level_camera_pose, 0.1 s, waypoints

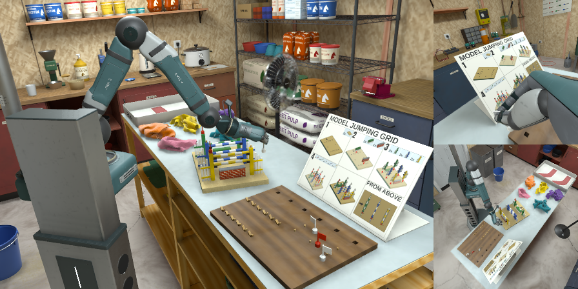R 140 476 1200, 48 63 61, 78 3 -63, 0, tips 15 40 124, 17 52 125, 7 45 62. Base. Camera 684, -3 37 93, 100 7 0
R535619550548563561578503437000t500500500i500500500m500500500 B500500500

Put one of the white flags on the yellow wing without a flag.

R530619565541562567584503445000t501509497i502492498
